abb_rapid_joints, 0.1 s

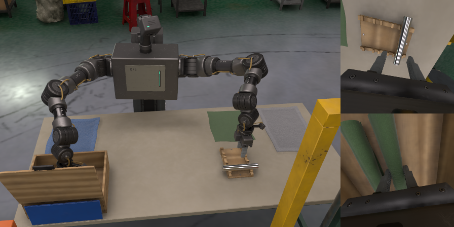R joints 103 24 -126 62 -62 21 35, 676 -323 42, 10 1 -99, 99 11 10, 32. L joints 127 50 -135 90 -75 23 40, 526 477 142, 0 0 -100, 100 10 0, 52. Torso joints 640. Base. Camera 1632 122 1259, -78 1 -63, 0 100 1
T_ROB_R: MoveAbsJ [103.0,23.9,-126.3,62.3,-62.1,21.4,35.0], vmax, fine, tool0;
T_ROB_R: g_MoveTo 31.7;
T_ROB_L: MoveAbsJ [127.1,49.6,-135.3,89.8,-74.7,23.0,39.7], vmax, fine, tool0;
T_ROB_L: g_MoveTo 51.6;
Set_torso [640.4];
Set_base [0.0,0.0,0.0];

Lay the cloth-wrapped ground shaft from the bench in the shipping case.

T_ROB_R: MoveAbsJ [103.1,23.3,-126.7,61.7,-63.3,22.6,34.6], vmax, fine, tool0;
T_ROB_R: g_MoveTo 0.0;
T_ROB_L: MoveAbsJ [127.3,49.8,-135.2,90.1,-74.7,22.9,39.8], vmax, fine, tool0;
